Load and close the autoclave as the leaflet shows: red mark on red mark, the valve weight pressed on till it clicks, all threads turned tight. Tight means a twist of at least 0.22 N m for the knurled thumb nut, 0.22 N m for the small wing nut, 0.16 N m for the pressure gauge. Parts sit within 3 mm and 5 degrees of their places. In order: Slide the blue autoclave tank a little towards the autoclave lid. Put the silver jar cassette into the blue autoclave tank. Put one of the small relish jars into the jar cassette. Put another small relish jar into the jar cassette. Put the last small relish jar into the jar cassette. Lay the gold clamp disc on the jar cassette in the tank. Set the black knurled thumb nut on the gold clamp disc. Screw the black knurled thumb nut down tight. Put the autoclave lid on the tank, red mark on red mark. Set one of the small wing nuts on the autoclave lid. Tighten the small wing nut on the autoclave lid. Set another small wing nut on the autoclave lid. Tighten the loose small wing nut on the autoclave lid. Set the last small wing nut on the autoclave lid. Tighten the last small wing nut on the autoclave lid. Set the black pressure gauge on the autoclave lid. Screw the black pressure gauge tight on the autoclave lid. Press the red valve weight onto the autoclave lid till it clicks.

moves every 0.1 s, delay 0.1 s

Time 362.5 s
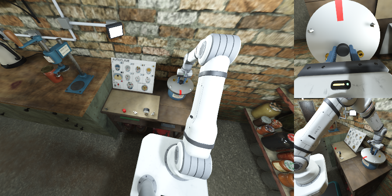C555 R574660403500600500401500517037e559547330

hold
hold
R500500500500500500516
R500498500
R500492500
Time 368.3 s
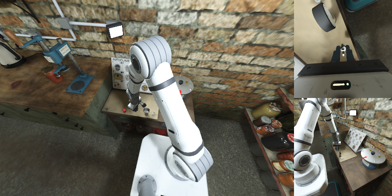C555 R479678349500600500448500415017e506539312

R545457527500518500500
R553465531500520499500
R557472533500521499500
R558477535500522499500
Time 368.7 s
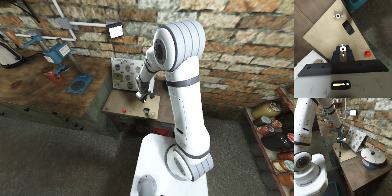C555 R496664359500600500429500429017e518532309

R559481536500523500500
R560484536500522499500
R561487536500521499500
R561488536500519499500
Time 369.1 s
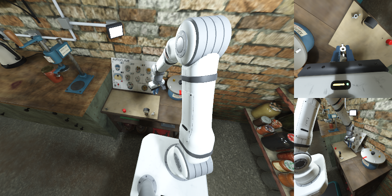C555 R520657373500600500411500454017e532530311

R560489536500517500500
R558490535500514500500
R549494529500510499500
R537497522
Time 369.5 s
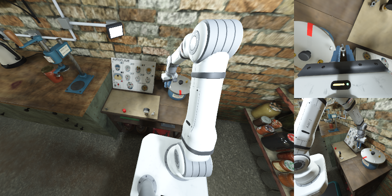C555 R545652389499600499403499476017e545534318

R521500512501501499500
R509501506
hold
hold
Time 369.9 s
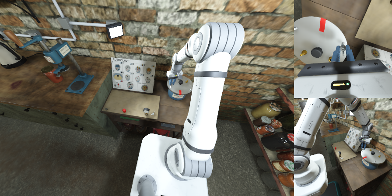C555 R551652392500600500403500477017e548536320

hold
R500499499
hold
hold
R500499499
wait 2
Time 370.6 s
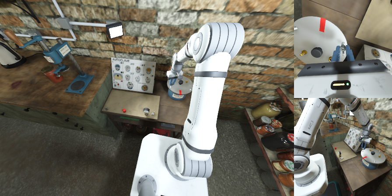C555 R551652392500600500403500477017e548536320

hold
R499506500
R499511499
R500514499
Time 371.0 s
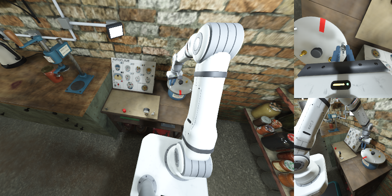C555 R551654392500600500403500477017e547537321

R500512500
R500511500
R500511499499502500500
R500507499499510500500
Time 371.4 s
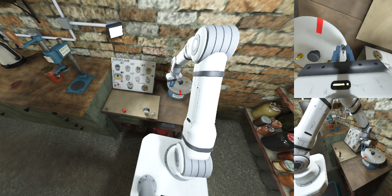C555 R551659392500600500403500477017e548538323

R500503499500519500500
R499501499500524500500
R499501499500524500500
R499501499500516500500
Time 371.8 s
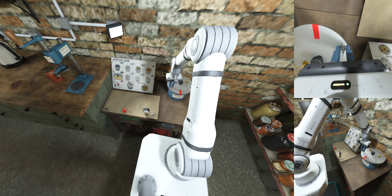C555 R551659392500600500400500505017e548539323

hold
hold
hold
R499501499499500501524
hold
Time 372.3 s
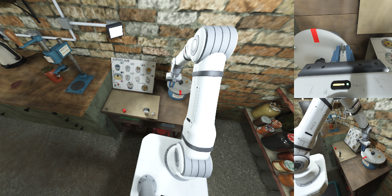C555 R551659392500600501401500511017e548539323

hold
hold
hold
hold
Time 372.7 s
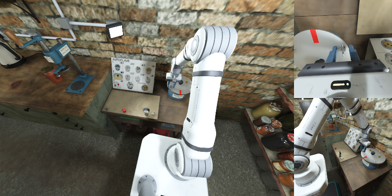C555 R551660392500600500401500511041e548539324

R497499496
R490499488500499500500
R484499485
R480499488500498499500
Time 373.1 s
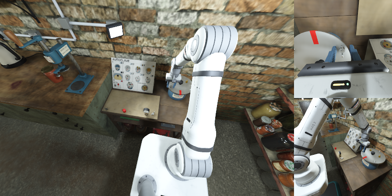C555 R548660389500600500401500511041e546537321

R481500497500498500500
R482500507500498500500
R486500515500498500500
R492500522500498500500
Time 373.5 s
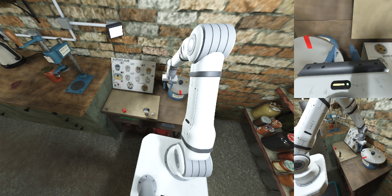C555 R541660389500600500400500508041e543538323

R501500523500498500500
R509500523501498500500
R515501515501497500500
R519500506
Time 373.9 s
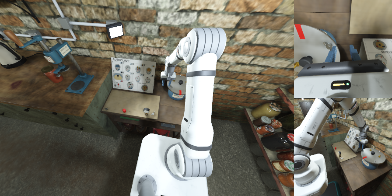C555 R542660397500600500400500506040e544542327

R519500495500498500500
R517500487500498500500
R510500479500498500500
R503500475500498500500
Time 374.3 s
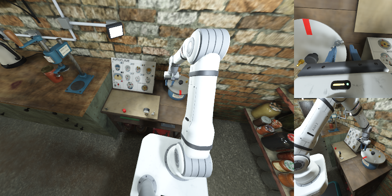C555 R549660395500600500400500502040e547540324

R495500475500498500500
R487500480500498500500
R482500490500498500500
R481500500499498500500
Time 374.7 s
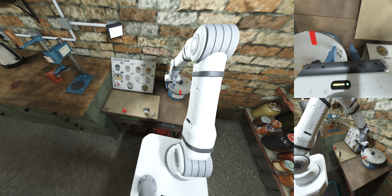C555 R546660387500600501400500500041e545536321

R482500509499498500500
R486500518500498500500
R494500523500498500500
R503500524500498500500
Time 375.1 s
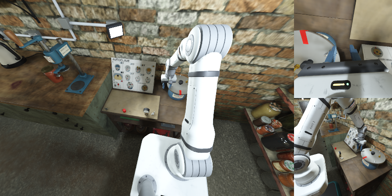C555 R540660391500600500400500497041e542539324

R510500520500498501500
R516500512500498501500
R519500503501498500500
R519500493501498499500
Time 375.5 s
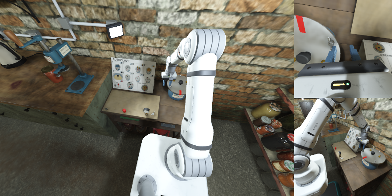C555 R544660398499600499400499494040e545542327

R515500484500498500500
R509500477500497500500
R502500475
R493500475500498499500
